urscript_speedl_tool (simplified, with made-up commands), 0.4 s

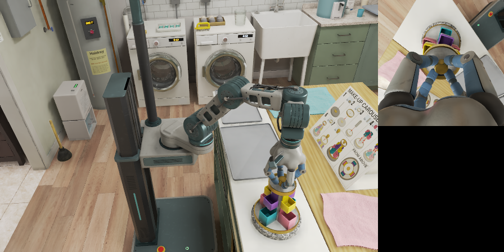R 278 745 696, 0 100 0, -3 0 100, 26, tips 0 -21 158, 22 0 157, 0 23 157, -22 0 157. Base. Camera 961, -3 59 81, 100 5 0

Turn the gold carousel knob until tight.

speedl(in_tool([0.000, -0.001, 0.000, 0.00, 0.00, -1.24]), a=5)
rq_move(194)
set_thumb([0.000, -0.029, 0.004])
set_index([0.028, 0.000, 0.004])
set_middle([0.000, 0.029, 0.005])
set_ring([-0.030, 0.000, 0.006])
set_base([0.000, 0.000, 0.000])
